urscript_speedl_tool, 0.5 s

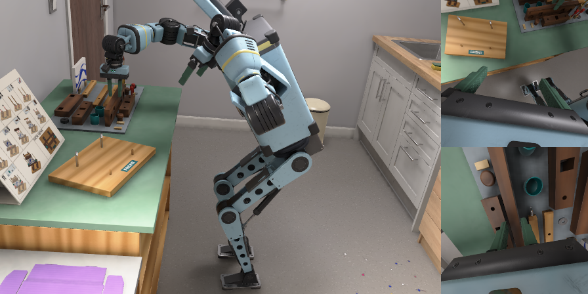R -389 675 1760, 0 100 0, -100 0 -2, 28. L -57 460 1414, -45 86 22, 44 0 90, 110. Base. Camera 765, 4 45 89, 100 -8 0

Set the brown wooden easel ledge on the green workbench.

speedl(in_tool([0.000, -0.001, 0.053, 0.00, 0.00, 0.00]), a=5) # right
rq_move(191) # right
speedl(in_tool([0.000, 0.000, 0.000, 0.00, 0.00, 0.00]), a=5) # left
rq_move(0) # left
set_base([0.000, 0.000, 0.000])
